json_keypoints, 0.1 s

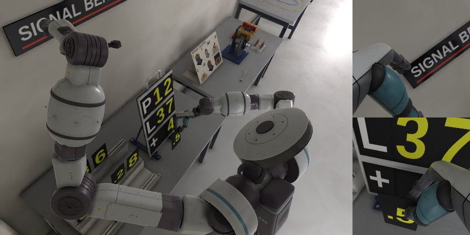R 603 -196 189, -20 41 -89, 97 19 -13, 0, tips 22 47 153, 30 67 155, 6 68 154. L 717 338 962, 50 0 -87, -87 0 -50, 119, tips 21 14 152, 30 -130 154, 6 -130 154. Camera -5 595 1511, 40 -50 -77, -68 -73 11
{"right": {"points": [626.8, -245.6, 295.8, 593.5, -198.2, 190.3, 612.9, -194.3, 187.8], "thumb": [21.6, 47.2, 152.9], "index": [30.2, 66.5, 154.6], "middle": [5.9, 67.8, 153.9]}, "left": {"points": [657.9, 337.8, 1066.0, 657.0, 338.4, 927.3, 777.7, 338.3, 996.1], "thumb": [21.4, 13.5, 151.9], "index": [29.9, -129.6, 153.6], "middle": [5.8, -130.1, 154.5]}}

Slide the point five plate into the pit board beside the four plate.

{"right": {"points": [647.8, -297.4, 295.5, 612.4, -250.3, 190.5, 631.8, -246.4, 187.6], "thumb": [23.6, 58.2, 149.9], "index": [29.5, 59.7, 152.2], "middle": [6.0, 64.9, 152.5]}, "left": {"points": [657.9, 338.0, 1065.9, 656.9, 338.6, 927.2, 777.7, 338.6, 996.0]}}
